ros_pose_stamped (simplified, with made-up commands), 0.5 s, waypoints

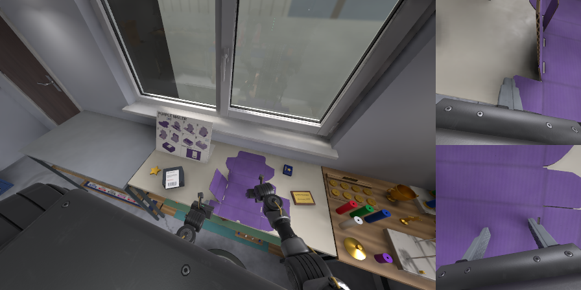R 532 -42 17, 30 12 -95, 37 -93 0, 75. L 386 199 28, 67 7 -74, 7 -100 -4, 0. Base. Camera 119 29 864, 62 24 -74, 36 -93 0
right_pose: {position: {x: 0.5322, y: -0.0415, z: 0.0172}, orientation: {x: -0.969, y: -0.186, z: -0.160, w: 0.031}}
right_gripper: {position: 0.0750}
left_pose: {position: {x: 0.3860, y: 0.1989, z: 0.0278}, orientation: {x: -0.933, y: -0.024, z: -0.358, w: 0.028}}
left_gripper: {position: 0.0000}
base: {forward: 0.0000, left: 0.0000, turn_left: 0.000}

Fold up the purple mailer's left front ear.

right_pose: {position: {x: 0.5305, y: -0.0434, z: 0.0053}, orientation: {x: -0.971, y: -0.179, z: -0.155, w: 0.029}}
left_pose: {position: {x: 0.3916, y: 0.1573, z: 0.0712}, orientation: {x: -0.933, y: -0.021, z: -0.359, w: 0.026}}
base: {forward: 0.0000, left: 0.0000, turn_left: 0.001}
